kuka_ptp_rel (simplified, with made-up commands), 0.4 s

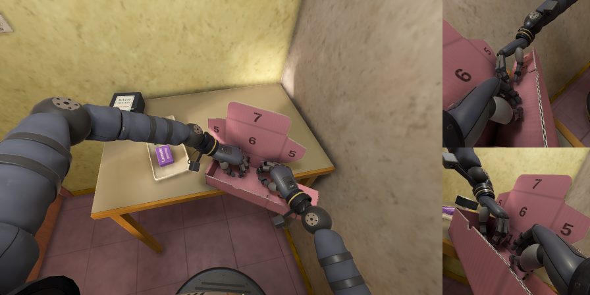R joints -15 16 -11 109 59 -19 -34, 475 -111 838, 50 46 -73, 75 19 63, 8, tips 15 35 124, 21 58 125, 4 58 125, -13 58 121, -27 59 109. L joints 79 20 -122 76 -19 28 91, 485 -27 820, -9 -23 -97, 0 97 -23, 10, tips 15 -36 124, 21 -61 125, 4 -60 125, -13 -62 122, -28 -63 109. Torso joints 739. Base. Head 3 52. Camera 121 4 1443, 61 4 -79, 6 -100 0

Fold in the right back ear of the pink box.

R: PTP_REL {A1 0.17, A2 -1.23, A3 0.24, A4 0.02, A5 -1.91, A6 -0.40, A7 0.23}
R: GRIP(8.7)
R: SET_ring({ring_x 0.2, ring_y 1.0, ring_z 0.4})
R: SET_little({little_x -0.1, little_y 1.3, little_z -0.4})
L: PTP_REL {A1 -0.03, A2 0.03, A3 0.03, A4 -0.03, A5 0.00, A6 0.05, A7 -0.04}
L: GRIP(36.9)
L: SET_thumb({thumb_x 1.2, thumb_y 0.8, thumb_z -0.4})
